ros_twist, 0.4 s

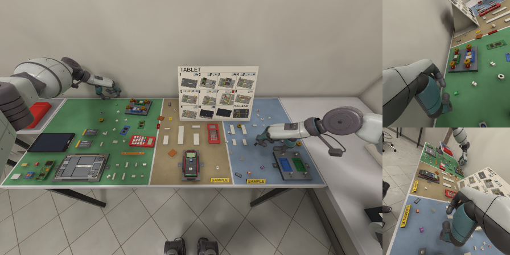R 432 -338 116, 1 0 -100, 43 90 0, 12, tips 24 35 133, 26 81 135, 9 54 93. L 827 503 49, 0 0 -100, -48 88 0, 8, tips 24 -38 133, 26 -79 135, 9 -54 93. Base. Head 0 53. Camera 122 0 666, 60 0 -80, 0 -100 0

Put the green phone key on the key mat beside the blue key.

right_twist: {linear: {x: 0.000, y: 0.000, z: 0.000}, angular: {x: 0.00, y: 0.00, z: 0.00}}
right_gripper: {position: 0.012}
right_thumb: {thumb_x: 0.000, thumb_y: 0.000, thumb_z: 0.000}
right_index: {index_x: 0.000, index_y: 0.000, index_z: 0.000}
right_middle: {middle_x: 0.000, middle_y: 0.000, middle_z: 0.000}
left_twist: {linear: {x: 0.001, y: 0.001, z: -0.006}, angular: {x: 0.00, y: 0.00, z: 0.00}}
left_gripper: {position: 0.009}
left_thumb: {thumb_x: 0.000, thumb_y: 0.000, thumb_z: 0.000}
left_index: {index_x: 0.000, index_y: 0.000, index_z: 0.000}
left_middle: {middle_x: 0.000, middle_y: 0.000, middle_z: 0.000}
cmd_vel: {linear: {x: 0.000, y: 0.000}, angular: {z: 0.000}}
head: {pan: 0.00, tilt: 0.00}
